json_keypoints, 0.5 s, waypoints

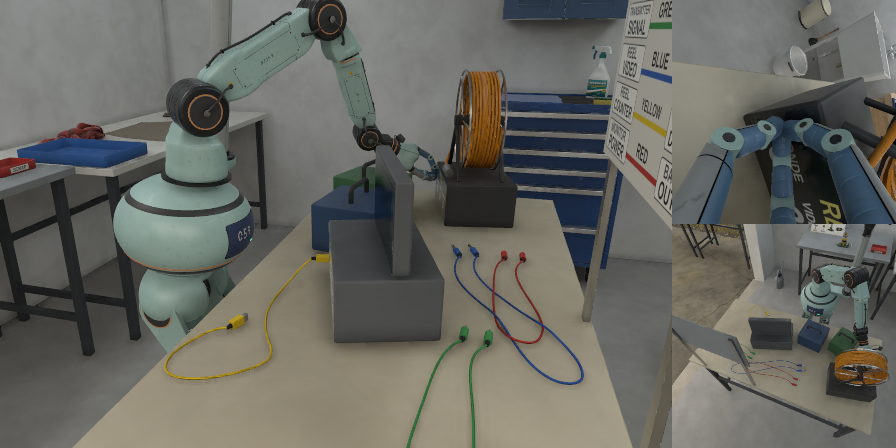R 483 473 81, 71 47 -52, 69 -58 43, 0, tips 0 -8 147, 3 3 145, -8 2 147. Base. Camera 629 -1129 493, -25 90 -34, 96 27 0
{"arm": {"points": [397.1, 416.5, 143.7, 475.6, 478.3, 76.4, 489.5, 466.8, 85.0], "thumb": [0.0, -8.1, 147.4], "index": [3.2, 3.0, 145.0], "middle": [-8.3, 2.2, 147.4]}, "base": [0.0, 0.0, 0.000]}

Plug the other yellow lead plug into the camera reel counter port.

{"arm": {"points": [411.0, 431.5, 141.6, 491.0, 491.8, 74.7, 504.6, 479.8, 83.2], "thumb": [0.0, -3.9, 145.3], "index": [1.7, 1.8, 144.3], "middle": [-2.0, -0.3, 144.0]}, "base": [0.2, 0.2, 0.000]}
